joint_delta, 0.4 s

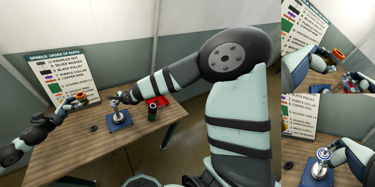R joints 149 1 33 115 12 12 39, 515 32 192, 9 57 -82, 99 -17 -1, 27, tips 13 12 104, 13 66 105, 5 38 53, -8 36 47. L joints 115 79 49 124 -15 5 -6, 518 181 256, 27 -96 -3, -96 -27 0, 31, tips 13 -15 105, 20 -59 105, 5 -59 105, -8 -36 47. Torso joints 715. Base. Camera 134 -19 604, 70 -19 -69, -26 -97 0

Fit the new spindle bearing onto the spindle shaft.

R390467471500482616482485t501513498i501486498m500500500r500500500 L501501500501501500500485t502482496i499508498m501508497r500500500 B500500500
